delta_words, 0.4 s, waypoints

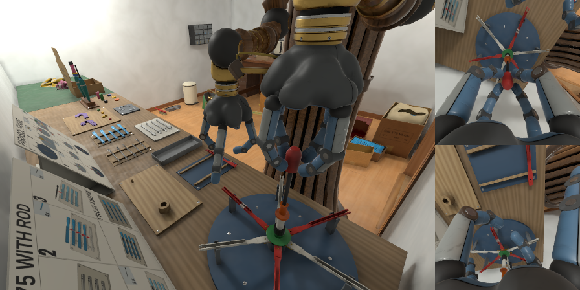R 18 331 492, 0 100 0, 97 0 -25, 28, tips 0 -24 163, 144 0 160, 0 24 162, -146 0 157. L 126 206 278, 0 100 0, -35 0 94, 32, tips 0 26 179, 25 0 178, 0 -26 179, -25 0 178. Base. Camera 484, -2 53 85, 100 5 0

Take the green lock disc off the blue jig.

R right 0 cw 1 open 1t500500500i503500497m500500500r500500500 L left 1 away 1 cw 46 close 1i500500500m500501499r500500500 B500500500
